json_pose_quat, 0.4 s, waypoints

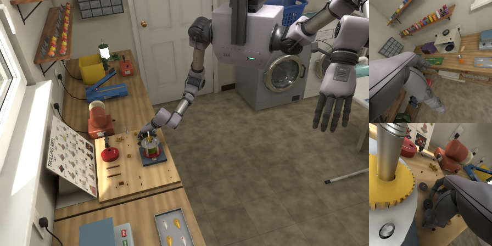R 304 -456 24, 0 -2 -100, 9 -100 2, 19, tips 16 23 108, 23 70 109, 5 44 74, -11 40 65, -27 38 59. L 592 425 635, 0 0 -100, -100 0 0, 96, tips 15 12 123, 26 -105 124, 5 -106 125, -16 -106 122, -40 -102 103. Base. Camera 1357 447 1127, -69 -42 -59, -48 88 -7
{"right": {"position": [0.304, -0.456, 0.024], "rotation": [0.010, 0.999, 0.044, -0.001], "gripper": 0.019, "thumb": [0.016, 0.023, 0.108], "index": [0.023, 0.070, 0.109], "middle": [0.005, 0.044, 0.074], "ring": [-0.011, 0.040, 0.065], "little": [-0.027, 0.038, 0.059]}, "left": {"position": [0.592, 0.425, 0.635], "rotation": [0.000, -0.707, 0.707, 0.000], "gripper": 0.096, "thumb": [0.015, 0.012, 0.123], "index": [0.026, -0.105, 0.124], "middle": [0.005, -0.106, 0.125], "ring": [-0.016, -0.106, 0.122], "little": [-0.040, -0.102, 0.103]}, "base": [0.000, 0.000, 0.000]}

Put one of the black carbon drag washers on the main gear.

{"right": {"position": [0.305, -0.456, 0.022], "rotation": [0.010, 0.999, 0.044, 0.000], "thumb": [0.015, 0.024, 0.109], "index": [0.023, 0.069, 0.110], "middle": [0.005, 0.044, 0.075], "ring": [-0.011, 0.040, 0.066], "little": [-0.027, 0.038, 0.060]}}
